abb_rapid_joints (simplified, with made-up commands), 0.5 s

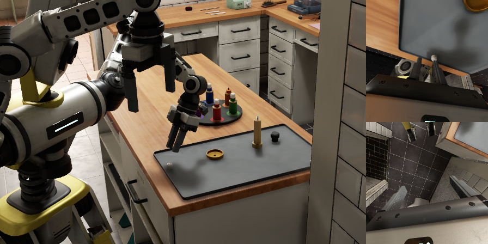R joints 152 -6 -131 51 -18 105 -137, 403 5 432, 0 0 -100, 0 100 0, 110. L joints 51 127 -79 131 120 -69 -118, 138 382 63, -17 -41 -90, 93 -38 -1, 27. Torso joints 388. Base. Camera 1071 -747 848, -56 71 -43, 80 60 -5
T_ROB_R: MoveAbsJ [152.3,-6.2,-130.8,51.0,-17.5,105.2,-137.4], v10, fine, tool0;
T_ROB_R: g_MoveTo 110.0;
T_ROB_L: MoveAbsJ [50.5,127.0,-79.3,131.4,120.3,-69.2,-118.4], v10, fine, tool0;
T_ROB_L: g_MoveTo 27.3;
Set_torso [388.4];
Set_base [0.0,0.0,0.0];

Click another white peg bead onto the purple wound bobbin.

T_ROB_R: MoveAbsJ [152.2,-6.2,-130.8,50.9,-17.5,105.3,-137.5], v10, fine, tool0;
T_ROB_L: MoveAbsJ [48.9,119.2,-78.6,133.2,118.7,-67.4,-114.2], v100, fine, tool0;
Set_base [-0.1,0.0,0.0];
